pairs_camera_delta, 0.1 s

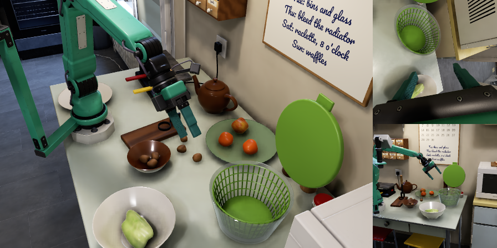R 5 20 806, 43 89 11, 35 -6 -94, 81. Camera 821, 0 -79 -61

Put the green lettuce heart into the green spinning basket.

position x=-71 y=+39 z=+1 rotation rx=+11.5 ry=+23.3 rz=+9.1 grip=+5
